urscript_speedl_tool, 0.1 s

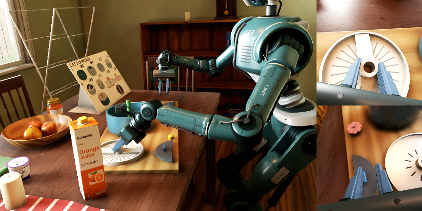R 6 412 1397, -8 73 -68, -99 -1 11, 25. L -168 467 929, -63 73 27, 40 0 92, 33. Base. Camera 1262, -2 33 95, 100 5 0

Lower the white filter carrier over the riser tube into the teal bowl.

speedl(in_tool([-0.080, -0.046, -0.005, 0.00, 0.00, 0.00]), a=5) # right
rq_move(197) # right
speedl(in_tool([0.000, 0.000, 0.000, 0.00, 0.00, 0.00]), a=5) # left
rq_move(255) # left
set_base([0.000, 0.000, 0.00])
